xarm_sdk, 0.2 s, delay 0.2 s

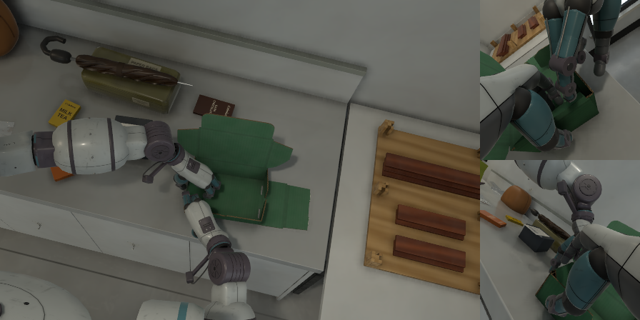R 448 -174 89, 48 24 -85, 75 39 53, 46, tips 21 13 152, 21 103 153, 9 54 93. L 532 -174 48, 1 4 -100, 15 99 4, 53, tips 21 -22 153, 30 -96 154, 6 -94 155. Base. Camera 31 -229 1342, 43 -5 -90, 7 -99 9
right.set_servo_cartesian([447.9, -174.0, 88.6, 147.8, 0.3, 117.3])
right.set_gripper_position(326)
right.move_thumb(21.3, 12.8, 152.3)
right.move_index(21.3, 103.2, 153.0)
right.move_middle(8.5, 54.4, 92.7)
left.set_servo_cartesian([532.3, -173.6, 48.2, 177.6, 0.2, 171.3])
left.set_gripper_position(375)
left.move_thumb(21.4, -22.1, 153.2)
left.move_index(29.9, -96.4, 154.3)
left.move_middle(5.5, -93.6, 154.6)
base.move(0.0, 0.0, 0.0)

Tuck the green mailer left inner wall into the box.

right.set_servo_cartesian([447.5, -173.9, 86.8, 147.9, 0.3, 117.3])
right.set_gripper_position(322)
right.move_thumb(21.7, 13.1, 152.0)
right.move_index(20.9, 103.6, 153.2)
right.move_middle(8.5, 54.3, 92.0)
left.set_servo_cartesian([532.1, -173.3, 47.7, 177.6, 0.2, 171.4])
left.set_gripper_position(361)
left.move_thumb(21.7, -22.3, 153.2)
left.move_index(29.9, -93.0, 154.3)
left.move_middle(5.6, -94.1, 154.6)
